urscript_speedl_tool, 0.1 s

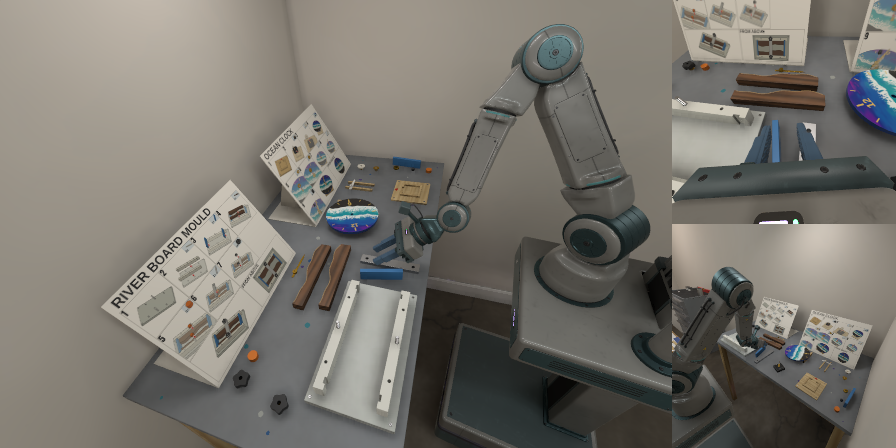R 60 622 564, -79 61 7, 9 0 100, 36. Base. Camera 704, -6 66 75, 100 9 0

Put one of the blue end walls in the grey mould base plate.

speedl(in_tool([0.000, 0.000, 0.000, 0.00, 0.00, 0.00]), a=5)
rq_move(172)
set_base([-0.160, 0.000, -0.01])
